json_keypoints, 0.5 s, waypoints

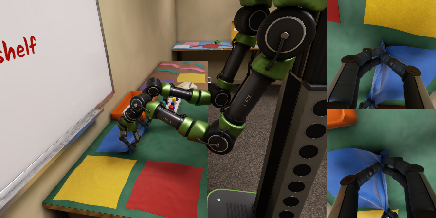R 597 -97 42, 2 0 -100, -100 6 -2, 2, tips 0 -9 143, 12 12 146, -12 10 145. L 605 95 42, 2 0 -100, 100 6 2, 0, tips 0 6 143, 12 -8 145, -12 -8 145. Base. Camera 273 802 614, 20 -87 -46, -98 -20 -6
{"right": {"points": [594.8, -96.5, 161.8, 607.8, -97.6, 42.0, 585.6, -96.3, 41.6], "thumb": [0.0, -8.5, 143.2], "index": [11.5, 12.2, 146.1], "middle": [-11.5, 9.5, 144.8]}, "left": {"points": [602.9, 95.4, 162.4, 615.4, 96.0, 42.7, 595.5, 94.8, 42.3], "thumb": [0.0, 6.0, 143.2], "index": [11.5, -7.7, 145.2], "middle": [-11.5, -7.9, 145.2]}, "base": [0.0, 0.0, 0.000]}

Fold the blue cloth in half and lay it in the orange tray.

{"right": {"points": [595.3, -96.1, 175.3, 608.8, -97.1, 55.7, 588.9, -95.9, 55.1], "thumb": [0.0, -6.1, 142.9], "index": [11.5, 7.6, 144.5], "middle": [-11.5, 8.9, 144.8]}, "left": {"points": [603.0, 94.3, 175.3, 618.1, 95.3, 55.9, 597.7, 94.0, 55.0], "thumb": [0.0, 5.0, 143.2], "index": [11.5, -5.6, 144.4], "middle": [-11.5, -6.9, 144.8]}, "base": [-0.1, 0.0, 0.000]}
